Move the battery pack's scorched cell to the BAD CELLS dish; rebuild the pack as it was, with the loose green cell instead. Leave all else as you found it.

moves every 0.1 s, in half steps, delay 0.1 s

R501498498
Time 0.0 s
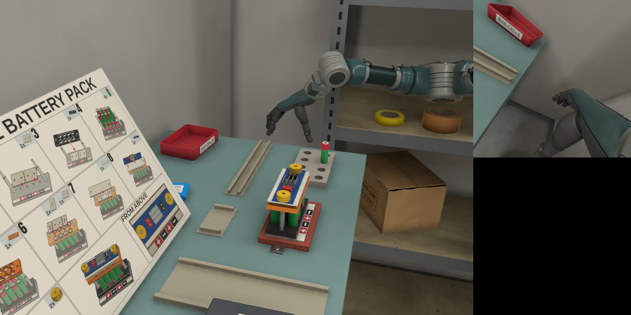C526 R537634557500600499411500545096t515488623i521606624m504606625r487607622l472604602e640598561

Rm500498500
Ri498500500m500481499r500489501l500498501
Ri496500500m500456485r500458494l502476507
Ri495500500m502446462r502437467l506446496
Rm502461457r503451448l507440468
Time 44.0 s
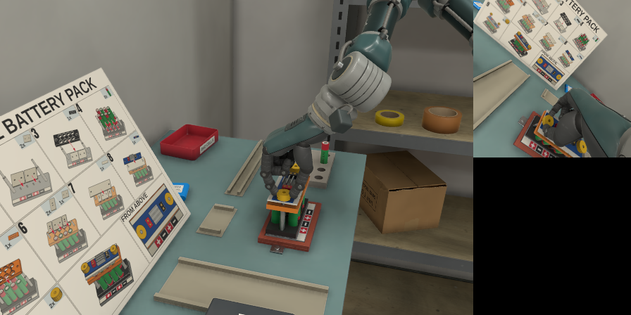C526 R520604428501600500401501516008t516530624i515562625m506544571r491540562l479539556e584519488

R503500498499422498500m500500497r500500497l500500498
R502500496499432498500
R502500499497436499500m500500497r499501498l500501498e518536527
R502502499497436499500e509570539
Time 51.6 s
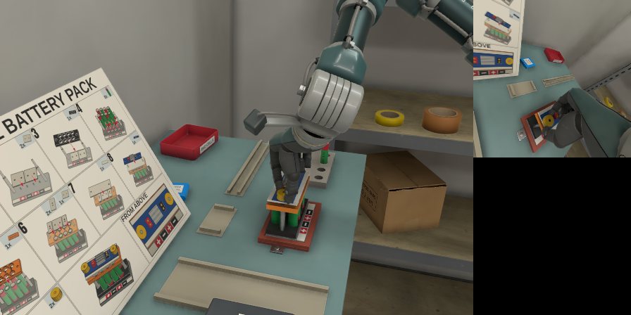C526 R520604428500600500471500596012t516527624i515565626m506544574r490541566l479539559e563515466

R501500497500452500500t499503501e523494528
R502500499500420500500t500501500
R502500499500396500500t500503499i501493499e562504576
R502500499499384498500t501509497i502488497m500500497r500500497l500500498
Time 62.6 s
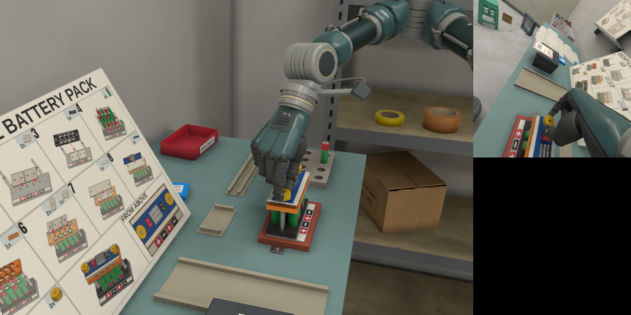C526 R520604428500600500459500409008t516530624i515562625m506545563r490542556l478542551e590546502

R501502497501386497500
R501500497500382500500
R502500496499380498500e408520444
R502500496501378497500
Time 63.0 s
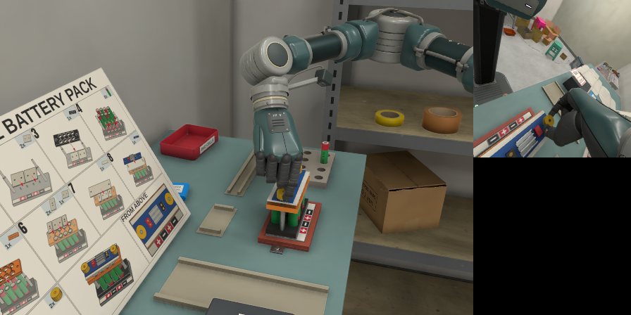C526 R520604428499600499536500407008t516530624i515562625m506545563r490542556l478542551e575554495

R501500497502378499500e415490429
R501500497502378499500
R501500497502378499500e431476426
R499500496503378498500e444442422
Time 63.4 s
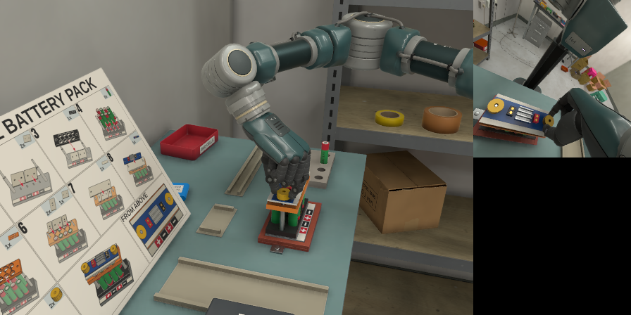C526 R520604428499600499590500456008t516530624i515561625m506545563r490542556l478542551e563553485

R499498496504380499500e459414424
R501498497503384501500e472420432
R501498497502402499500
R501498497502426499500e491474472
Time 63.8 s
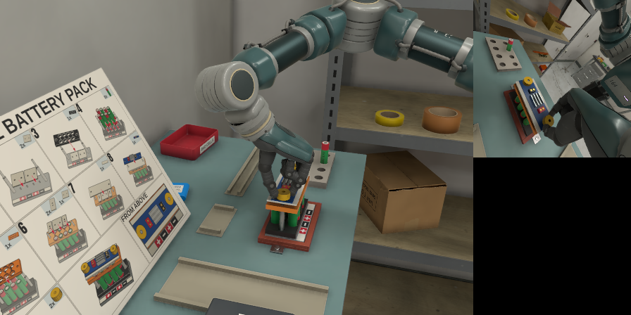C526 R520604428500600499594501535008t517530624i515562625m506545563r490542556l478542551e554540471

R501496497503460501500
R501492497e498480487
R501492497503498501500t498513496r500501500e499486491
R501492497
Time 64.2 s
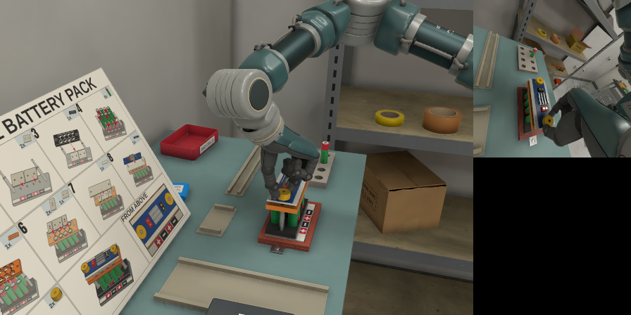C526 R520604428500600499582500557008t516530624i515562625m506545563r490542556l478542551e553536468

hold
hold
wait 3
R502498496
R502502496
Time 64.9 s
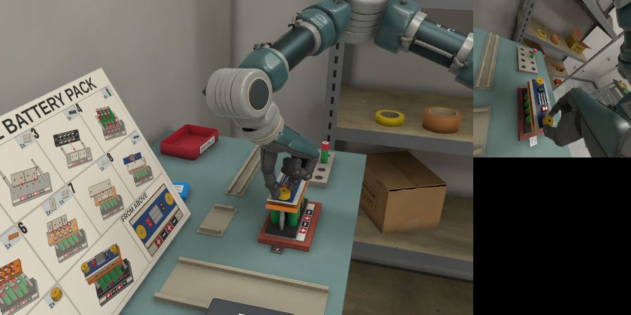C526 R520604428500600500582500557008t515530624i515562625m506545563r490543556l478542550e553535467

hold
R501500497
R501500497
hold
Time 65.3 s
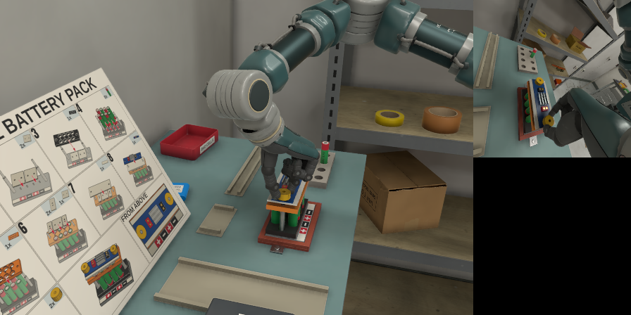C526 R520604428500600500582500557008t515530624i515562625m506545563r490543556l478542550e553535467

hold
R501500497500502500500t500506498i501492498
R501500497500504500500t500499500i500499500
R501498497500504500500i500501500
R501494497500506500500t500499500i500501500
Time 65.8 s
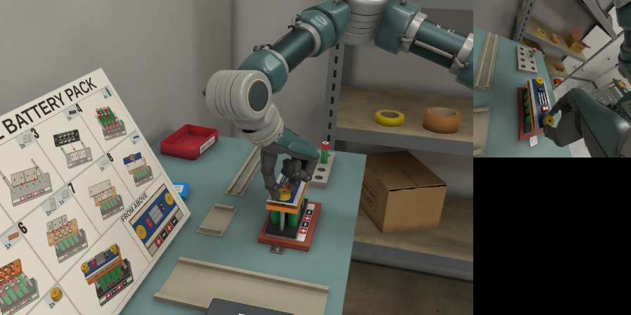C526 R520604428500600500583500555010t515529624i515563626m506545563r490543556l478542550e553535467

R501488497500524500500t500498500i500502500
R502484496500548500500t500497500i500502500e506500508
R503490498501580502500t500494500i500507499m500499504r500499502l500499503e513502520
R502496499501604502500r500498506e520508534
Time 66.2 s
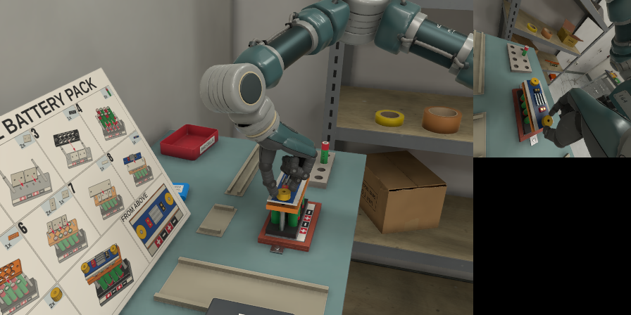C526 R520602428500600500591500541013t515527624i515565626m506545563r490543556l478542550e554535468

R503500501500616500500i500504500m500498508r500500505l501498506e532508548
R502500499498618501500m500499507r500499503l501499503
R503500498499620503500m500500506r500500502
R503500498500620500500m500500502r500500502l500500502
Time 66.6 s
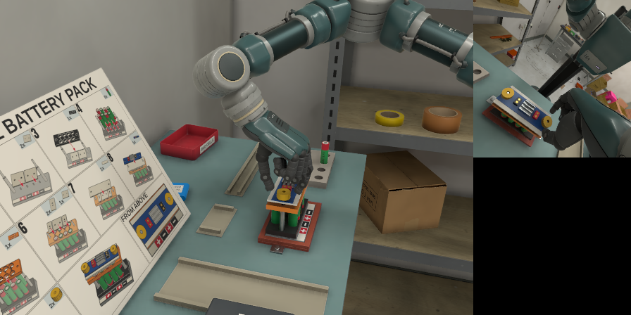C526 R520602428500600500594500466020t515523624i515571625m506543571r490541562l478540556e560536477

R503500498500618500500m500501502r500500502l500500503
R502500496500618500500r500500502l500500502e584510572
R502500496499620503500r500500502l501500502
R502500496499618503500
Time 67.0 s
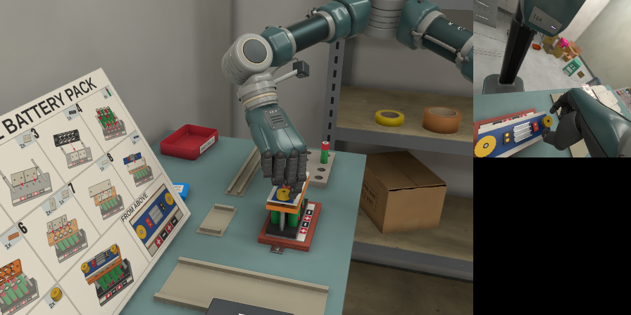C526 R520602428501600500528500404020t515522624i515571625m506544574r490541564l478540558e578538494

R502498496499612503500r500499501e579460529
R501498494499606503500
R502498496501588502500
R502498496501566502500e528430477
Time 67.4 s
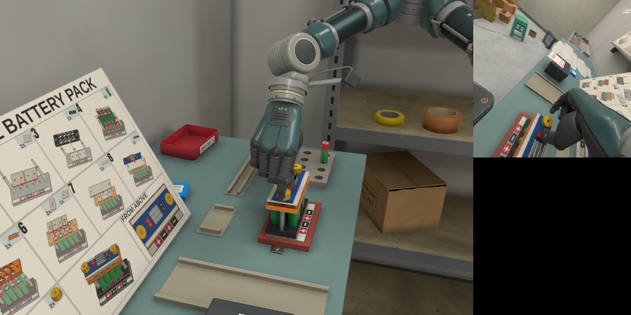C526 R520602428500600500461500408020t515522624i515571625m506544574r490540566l479539560e590531498

R501500497501552502500
R499500496501546502500e505414446
R501500497500546500500e500414438
R502498499500546500500e500438450
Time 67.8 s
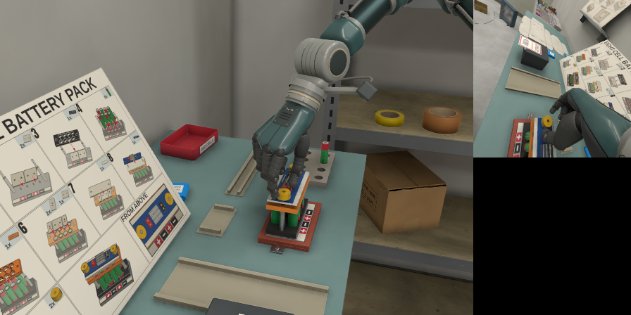C526 R520602428500600500427500431020t515522624i515571625m506544574r490540566l479539560e593515490

R503498498500544500500e500468471
R503500498500542500500e498488489
R501500497500542500500e496508505
R498498497500544500500e493524519
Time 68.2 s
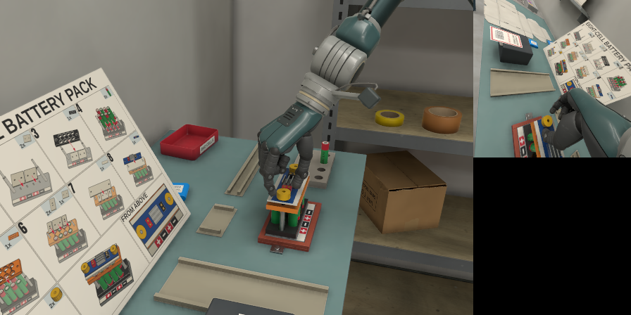C526 R520602428500600500409500459020t515522624i515571625m506544574r490540566l479539560e593506483

R499498496501548502500e488536525
R501498497501568502500e468548524
R501500497501594502500e443556512
R499498498498612501500
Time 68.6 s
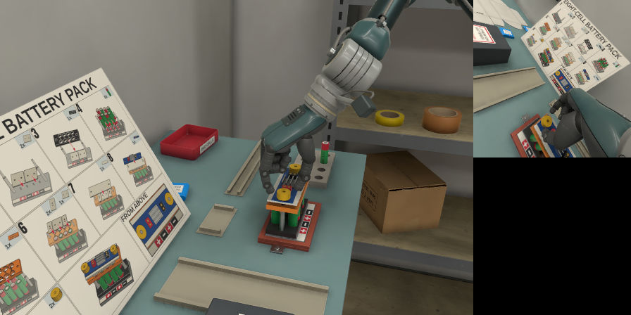C526 R520602428500600500400500490020t515522624i515571625m506544574r490540566l479539560e590512487

R499500496500618500500
R499498496503620501500
R502500496503618501500
R503498498502602499500e441494429
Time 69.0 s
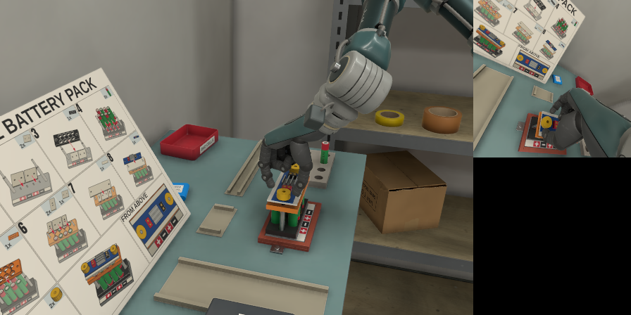C526 R520602428500600499424500564020t515522624i515571625m506544574r490540566l479539560e574514477

R504500499500578500500
R502500499500546500500
R502500499
hold
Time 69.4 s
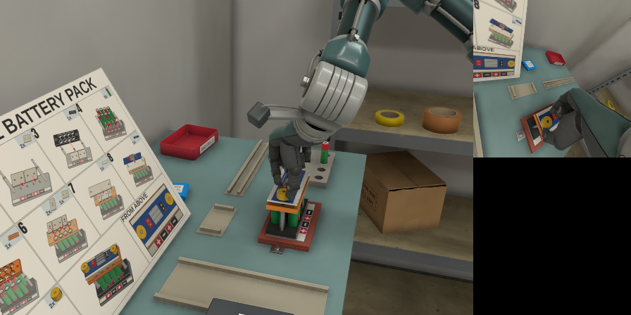C526 R520602428499600500470500595020t515522624i515571625m506544574r490540566l479539560e565514466

R503498498502500499500
R502500496
hold
R501500497
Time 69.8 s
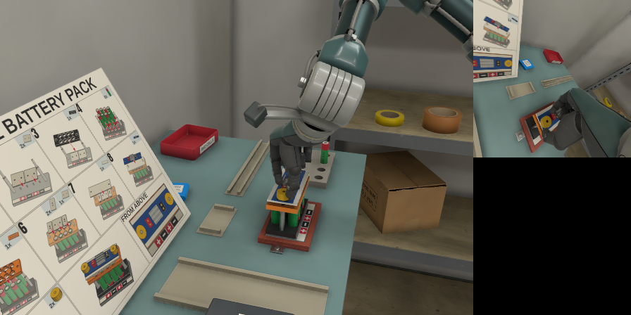C526 R520602428500600500471500596020t515522624i515571625m506544574r490540566l479539560e564514465

hold
hold
hold
R501508497i500498500
R502514499t500504501i500495500
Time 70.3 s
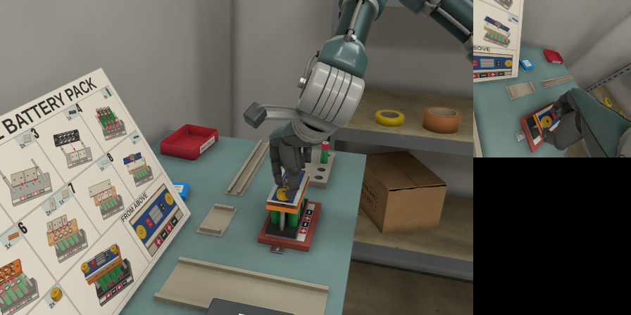C526 R520602428500600500471500596020t515522624i515571625m506544574r490540566l479539560e564514465

R502514499i500495500
Rt500504500i500495500
Rt500506500i500495500
R501500497500496500500t500506500i500495500
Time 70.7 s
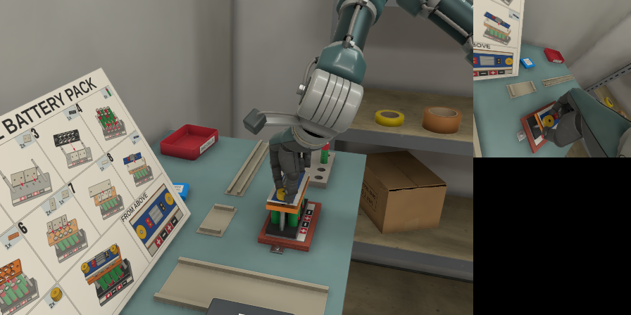C526 R520604428500600500471500596012t515527625i515565626m506544574r490540566l479539560e563515465

R501500497500478500500i500494500
R501500497500452500500t500503499i500495499e523494528
R502500499500420500500t501509497i501490497m500500498r500500498l500500498
R502500499500396500500t501514495i502486495m500500497r500500497e562506576
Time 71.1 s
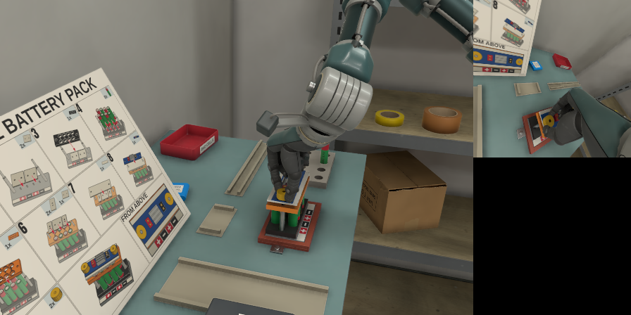C526 R520604428500600500443500582009t515529625i515562626m506544574r490540565l479539559e568515471

R503500498499384498500m500500497r500500497l501500497
R502498496500380500500t500516495i502486495m500500497r500500497e586528594
R502500496500386500500t500515496m500500497r500500497l501500498
R503500498500392500500m500500497r500500497l500500498e577528566
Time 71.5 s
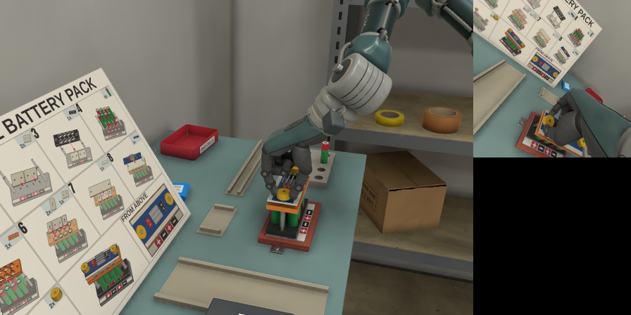C526 R520604428500600500401500516008t516531624i515562625m507544570r490540561l479539556e583519488

R502500499499406498500e561510538
R502500499499422498500i503485495m500500497r500501497l500500498
R501500497499434498500
R501500497497438499500m500500497r500501498l500501498e515534526
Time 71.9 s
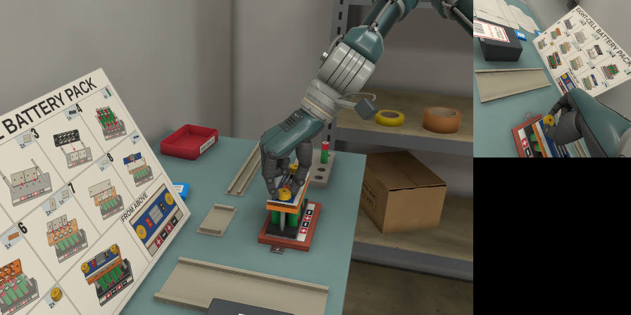C526 R520604428501600501407501464007t515531624i516563626m507544567r490541559l479540554e591520493

R501502497498436501500e509568539
R502502499500436500500i502484495m500500497r500501498l500501498e503594544
R502502499500434500500e494598535
R501500497499428498500e483602525
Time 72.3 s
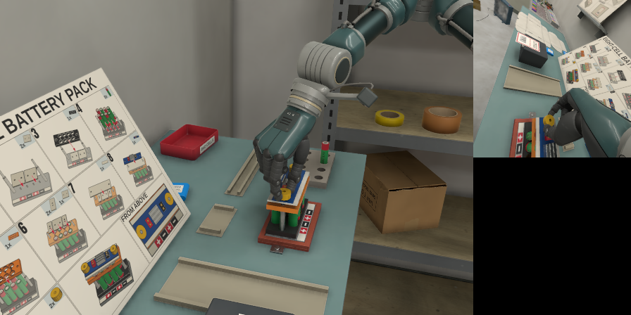C526 R520604428500600500431500428007t515531624i516562626m507544564r490542557l478541552e593531499

R501502497500414500500m500501499r499502499l500501500e463604510
R502502499502398499500
R503502498502386499500
R502502496499380498500
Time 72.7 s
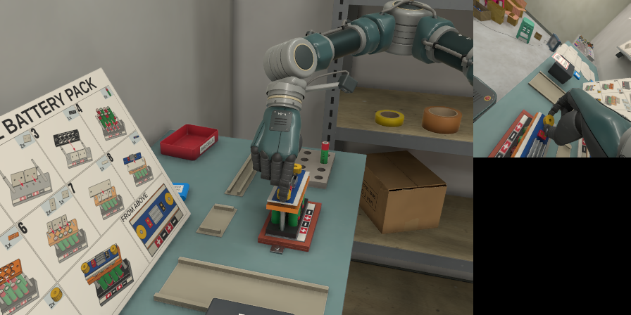C526 R520604428500600500486500401008t515531624i516562626m507545562r490543556l478542551e587550502

R501500497499380498500e408520444
R501500497502380499500
R501500497502378499500e414488428
R501500497502378499500
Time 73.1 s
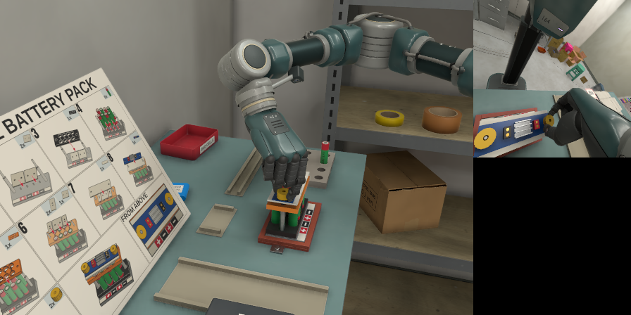C526 R520604428500600499571499430008t515531624i516562626m507545562r490543556l478542551e566554489

R501500497504378499500e430472424
R501500497504378499500e444440422
R501498497504378499500e459414424
R501498497503384501500e473420434
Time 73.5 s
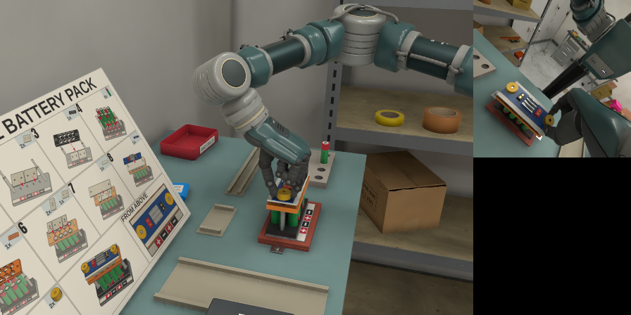C526 R520604428500600499600500496008t515531624i516562626m507545562r490543556l478542551e557548478

R502498499503402501500e485450455
R500498500503428501500
R499496498503460501500
R499492498503484501500
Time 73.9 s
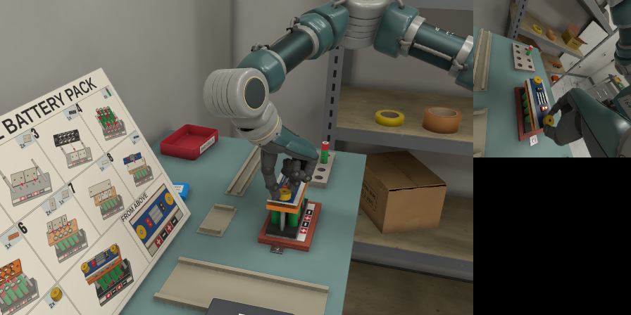C526 R520604428500600499584500554008t515531624i516562626m507545562r490543556l478542551e553538469

R501492497e502482492
R501494497e502480492
hold
R502498499
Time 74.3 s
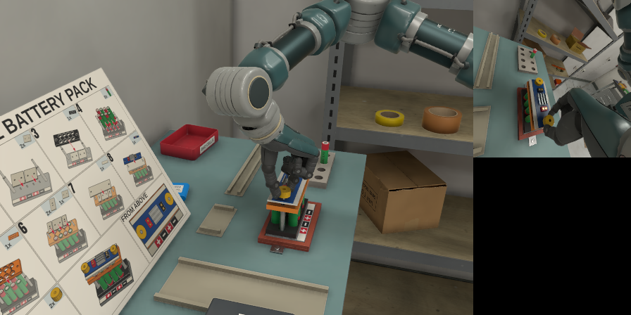C526 R520603428500600500582500557008t515531624i516562626m507545562r490543556l478542551e553535467

hold
hold
hold
R501488494500504500500t502514496
R499478488500512500500
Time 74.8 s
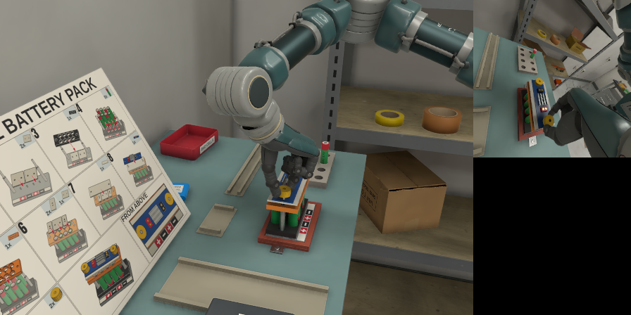C526 R520603428500600500582500557008t515531624i516562626m507545562r490543556l478542551e553535468

R495480467501544502500e492498484
R492492445501576502500e486506478
R490502430500598500500e485512481
R489508428500600500500e490514492
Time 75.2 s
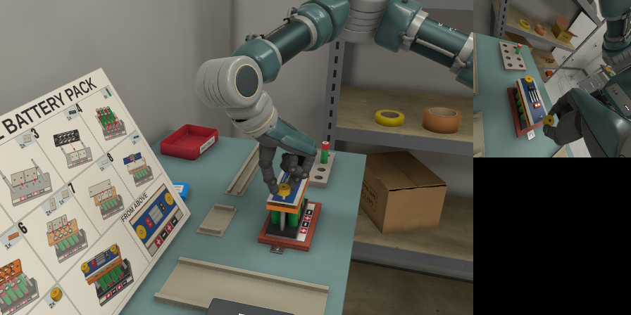C526 R519600422500600500595500532008t516531624i516562626m507545562r490543556l478542551e552534465

R492526441500582500500e494520502
R497546459498558501500e493538512
R500574478498530501500e492562517
R499588491498512501500e488570511
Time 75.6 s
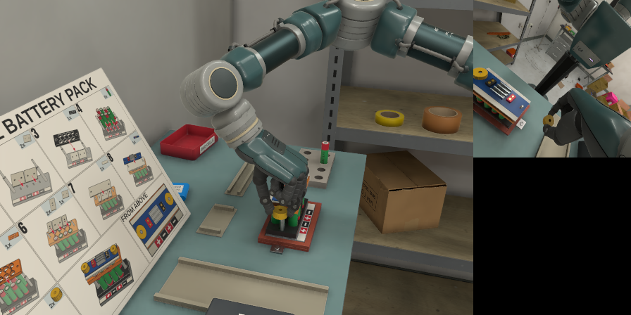C526 R517606410500600500596500472008t516531624i516562626m507545562r490543556l478542551e550541465

R501588497e489556502
R501578497e489542495
R503556498
R503536498
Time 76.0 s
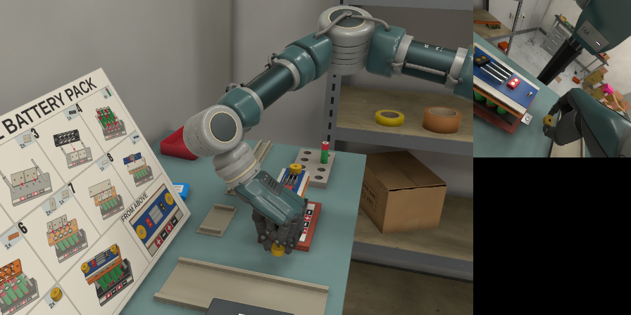C526 R517622410500600500595500470008t516531624i516562626m507545562r490543556l478542551e548549465

R502518499
hold
hold
R501502497500496500500t501507498i501492497
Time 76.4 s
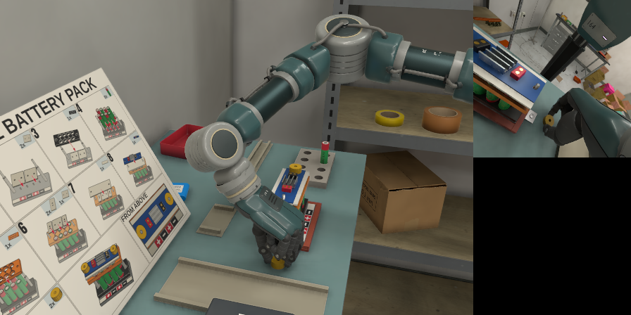C526 R517626410500600500595500470008t516531624i516562626m507545562r490543556l478542551e548552465

R501502497500494500500t500501500i500500501
R501502497500498500500t500499500i500501500
R502498499501504502500t500499500i500502500
R502488499t500499500i500503500
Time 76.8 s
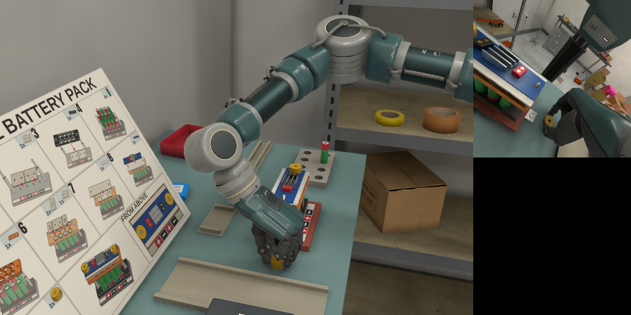C526 R517626410500600500596500472010t516529625i516562626m507545562r490543556l478542551e548552465

R501468497t500498500i500503500
R502436496t500493500i500507500m500499504r500498504l501498502e506466501
R502410496500502500500t499495500i499506500m500498507l500499503e512448504
R503394501500508500500m500499508r500498507l501498505e514446507
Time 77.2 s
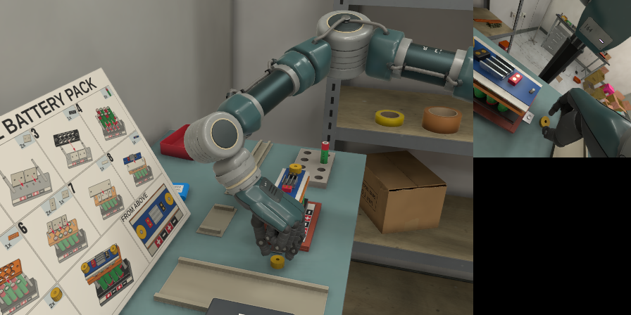C526 R517618410500600500596500470018t516524625i516569626m507544565r490542558l478541552e549546466

R503398505500518500500m500500506r500500504l500500504e523448516
R504422514502542499500m499500505r500500504l500500502e533462536
R508452523502566499500m499500502l500500502e548474557
R509480532500588500500m500500502r500500502e564498582
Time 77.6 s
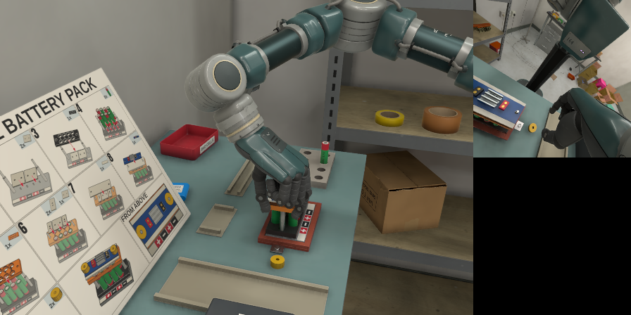C526 R517601411499600500590501457020t515523625i515571626m506543572r490541563l478540557e554538470

R512492536498602501500r500500502e580510596
R513498537498608501500l501500501e592504592
R513500537500610500500r500499501e601486580
R512500536500610500500e602476564
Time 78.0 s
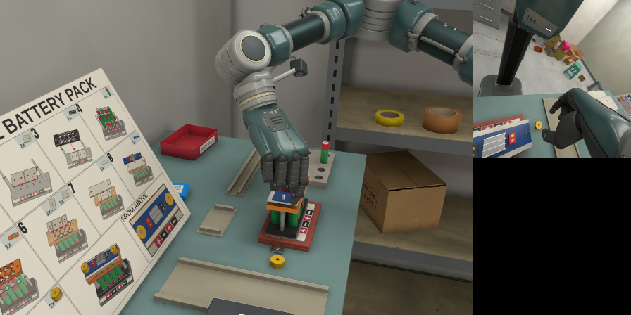C526 R520598420500600500535500406020t515522625i515571626m506543574r490541566l478540559e574537491

R510500534500610500500l500499501e604468551
R512498536501610502500e599454533
R510498534501606502500e590436512
R510496529499594503500e570424490
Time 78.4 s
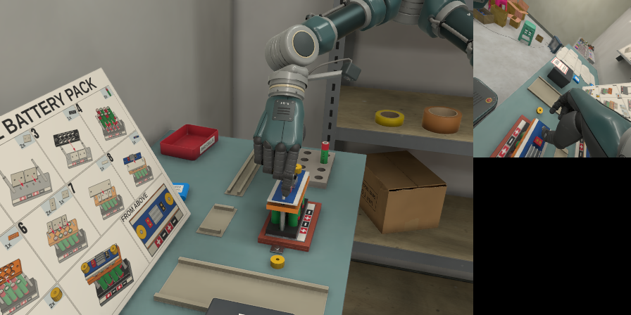C526 R521598427500600501469501405020t515522625i515571626m507543574r490540566l478539559e589531498

R507498524498580501500e548412468
R505498523500572500500e531408453
R506500520502566499500e522436461
R507500517500558500500e518472483
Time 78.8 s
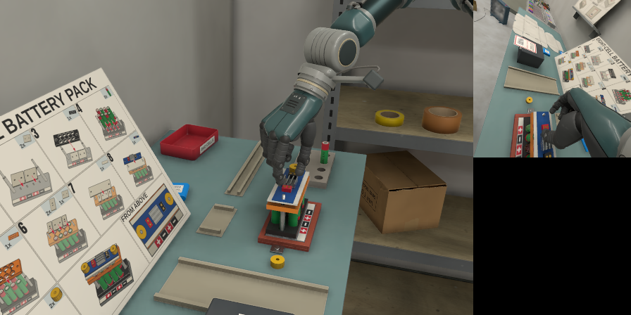C526 R523598433500600500421500438020t515522625i515571626m507543574r490540566l478539560e600513492

R507500517500554500500e514500503
R505498518500554500500e508516516
R504498521501568502500e500540529
R506498527501588502500e485558536
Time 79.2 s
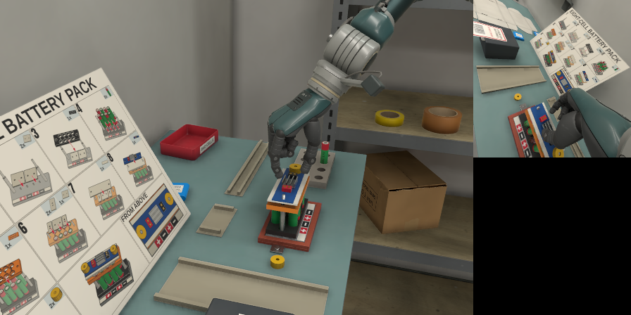C526 R524598437501600500404501473020t515522625i515571626m507543574r490540566l478539560e603511491

R508498533501602502500e466568532
R510498537501608502500e451540509
R511500538500610500500e441502479
R512498536502610499500e437476460
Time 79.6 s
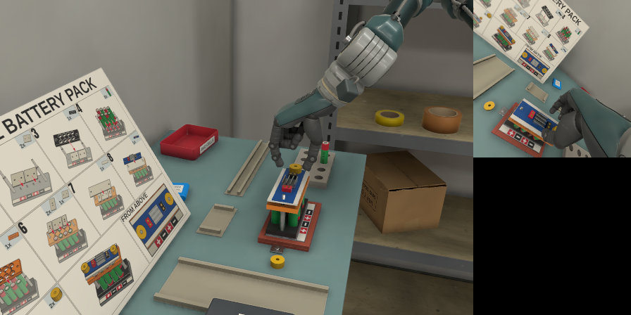C526 R526598444500600499407500538020t515522625i515571626m507543574r490540566l478539560e598521496

R510500534502604499500e440476456
R511506531502596499500e446486462
R508514523502570499500e459496474
R505522511502538499500
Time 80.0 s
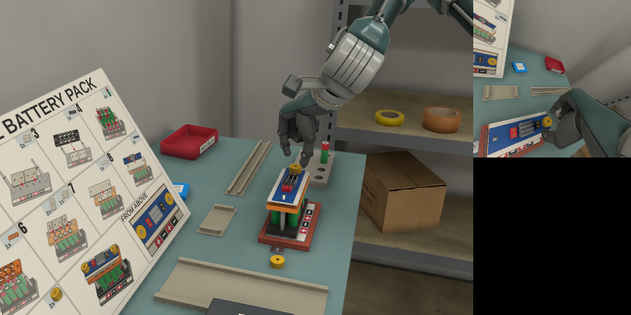C526 R528599452499600500462500592020t515522625i515571626m507543574r490540566l478539560e584517488

R503520501
R503512498
R502502496500500500500
hold
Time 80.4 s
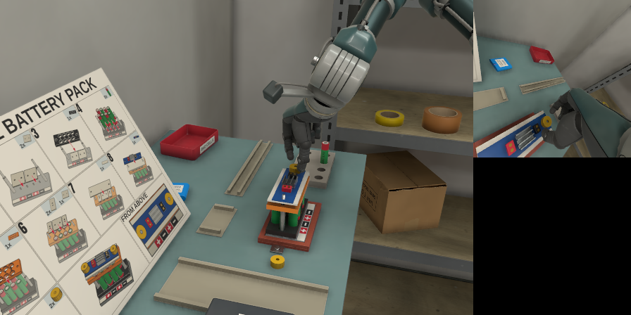C526 R528602453500600500471500596020t515522625i515571626m507543574r490540566l478539560e582518487

hold
R501500497t500502500i499498500
R502508499t500506500i500493500
R502514499t500506500
R502512499t500506500i500492500
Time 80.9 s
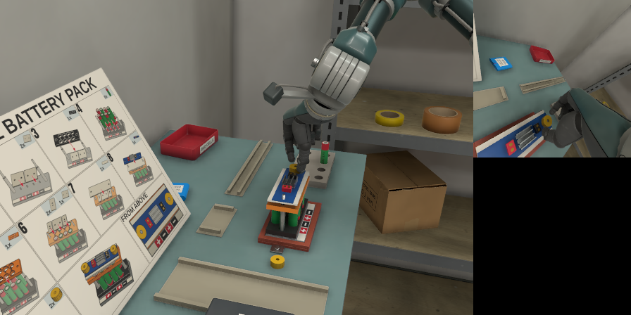C526 R528603453500600500471500596014t515526625i515567626m507543574r490540566l478539560e582519487

R501506497t500505500i500493500
Rt500505500i500498499
R502500496500496500500t500503499i501493498
R502500496500480500500t501509497i502486496m500500498r500500498l501501498e515522523
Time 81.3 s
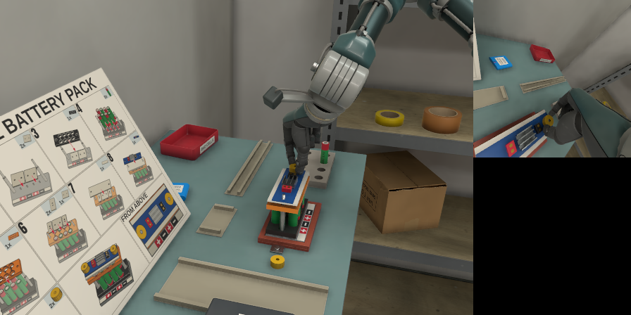C526 R528604454500600500471500596009t515531625i515565626m507543574r490540566l478539560e581520487

R501500497500460500500t502515495i504479494m500500497r500500497
R502500499500434500500t502516495i504478493m500500497r500500497l501501497
R502500496499412498500m500500497r500500497e581544561
R502502496499402498500t502517495i502481493m500500497r500500497l501500498e597566570
